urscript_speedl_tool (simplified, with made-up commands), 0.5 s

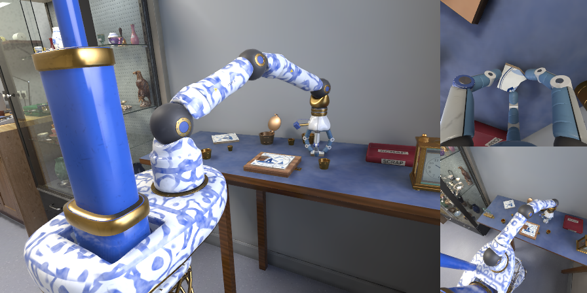R 369 382 1027, 0 100 1, 41 -1 91, 47, tips 0 -32 146, 27 16 146, -27 15 146. Base. Camera 399, -2 31 95, 100 8 0

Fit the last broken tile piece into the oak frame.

speedl(in_tool([0.002, -0.002, -0.024, 0.02, 0.00, 0.03]), a=5)
rq_move(201)
set_thumb([0.000, 0.000, 0.000])
set_index([0.000, 0.000, 0.000])
set_middle([0.000, 0.000, 0.000])
set_base([0.000, 0.000, 0.000])
